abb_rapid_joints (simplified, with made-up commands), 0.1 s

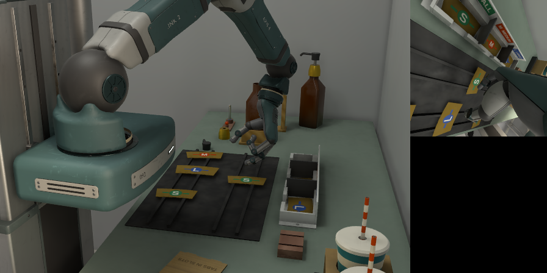R joints -65 54 80 76 82, 222 441 75, -74 -19 -65, 63 -52 -58, 38, tips 15 11 125, 15 83 125, 6 43 74. Torso joints 647. Base. Camera 474 -734 526, -27 91 -33, 96 29 0
MoveAbsJ [-65.5,54.5,79.8,76.2,81.9], v10, fine, tool0;
g_MoveTo 37.8;
Set_thumb [14.8,10.6,124.6];
Set_index [15.0,83.4,125.2];
Set_middle [6.5,43.5,73.8];
Set_torso [647.3];
Set_base [0.0,0.0,0.0];

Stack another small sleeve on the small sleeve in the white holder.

MoveAbsJ [-65.7,54.0,81.2,78.3,106.9], v100, fine, tool0;
g_MoveTo 38.1;
Set_thumb [14.9,10.3,124.6];
Set_index [15.1,83.6,125.2];
Set_middle [6.5,43.5,73.9];
Set_base [0.1,0.0,0.0];
